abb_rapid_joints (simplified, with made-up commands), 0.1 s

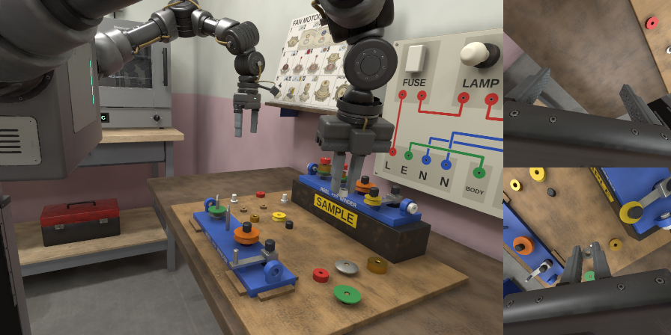R joints 113 33 -114 91 -68 22 -107, 583 -245 154, 5 17 -98, 97 -23 1, 17. L joints 124 28 -127 99 -66 27 117, 546 261 175, 0 0 -100, -64 -77 0, 110. Torso joints 718. Camera 271 -692 316, 29 92 -26, 96 -29 5
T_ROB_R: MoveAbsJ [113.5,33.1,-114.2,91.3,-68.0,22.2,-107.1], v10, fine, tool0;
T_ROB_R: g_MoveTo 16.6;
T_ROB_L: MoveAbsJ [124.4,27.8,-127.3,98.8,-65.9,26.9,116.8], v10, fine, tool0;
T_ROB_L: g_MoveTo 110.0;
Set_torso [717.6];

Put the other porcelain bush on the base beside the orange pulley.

T_ROB_R: MoveAbsJ [113.3,34.4,-111.1,102.6,-67.6,19.5,-101.4], v500, fine, tool0;
T_ROB_R: g_MoveTo 0.0;
T_ROB_L: MoveAbsJ [124.4,27.8,-127.3,98.8,-65.9,26.8,116.8], v10, fine, tool0;
